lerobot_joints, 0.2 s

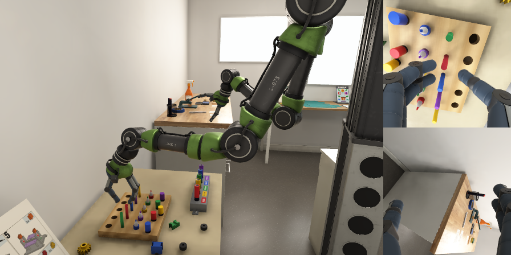R joints 18 3 121 0 -107 0, 569 -374 320, 80 -25 -54, 52 -16 84, 126, tips 0 -75 146, 12 74 147, -12 74 147. L joints 5 16 75 -13 -56 -158, 616 288 107, -6 -2 -100, 92 39 -6, 32, tips 0 25 145, 12 -24 147, -12 -24 147. Torso joints 755. Base. Camera 73 888 594, 40 -87 -28, -91 -42 0
{"right_j1.pos": 17.6, "right_j2.pos": 2.6, "right_j3.pos": 121.0, "right_j4.pos": 0.2, "right_j5.pos": -106.5, "right_j6.pos": -0.2, "right_grip.pos": 100, "right_thumb_x.pos": 0.0, "right_thumb_y.pos": -74.9, "right_thumb_z.pos": 145.6, "right_index_x.pos": 11.5, "right_index_y.pos": 73.7, "right_index_z.pos": 146.7, "right_middle_x.pos": -11.5, "right_middle_y.pos": 73.7, "right_middle_z.pos": 146.7, "left_j1.pos": 5.3, "left_j2.pos": 16.3, "left_j3.pos": 74.6, "left_j4.pos": -12.7, "left_j5.pos": -56.4, "left_j6.pos": -158.4, "left_grip.pos": 25, "left_thumb_x.pos": 0.0, "left_thumb_y.pos": 24.8, "left_thumb_z.pos": 145.3, "left_index_x.pos": 11.5, "left_index_y.pos": -23.7, "left_index_z.pos": 146.7, "left_middle_x.pos": -11.5, "left_middle_y.pos": -24.1, "left_middle_z.pos": 146.8, "t1.pos": 754.8, "forward.pos": 0.0, "left.pos": 0.0, "turn_left.pos": 0.0}

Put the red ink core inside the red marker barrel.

{"right_j1.pos": 17.6, "right_j2.pos": 2.6, "right_j3.pos": 121.0, "right_j4.pos": 0.2, "right_j5.pos": -106.5, "right_j6.pos": -0.2, "right_grip.pos": 100, "right_thumb_x.pos": 0.0, "right_thumb_y.pos": -74.8, "right_thumb_z.pos": 145.6, "right_index_x.pos": 11.5, "right_index_y.pos": 73.6, "right_index_z.pos": 146.8, "right_middle_x.pos": -11.5, "right_middle_y.pos": 73.6, "right_middle_z.pos": 146.8, "left_j1.pos": 5.2, "left_j2.pos": 16.2, "left_j3.pos": 73.7, "left_j4.pos": -12.9, "left_j5.pos": -55.6, "left_j6.pos": -158.0, "left_grip.pos": 20, "left_thumb_x.pos": 0.0, "left_thumb_y.pos": 19.8, "left_thumb_z.pos": 145.3, "left_index_x.pos": 11.5, "left_index_y.pos": -18.7, "left_index_z.pos": 146.8, "left_middle_x.pos": -11.5, "left_middle_y.pos": -19.1, "left_middle_z.pos": 146.8, "t1.pos": 754.8, "forward.pos": 0.0, "left.pos": 0.0, "turn_left.pos": 0.0}
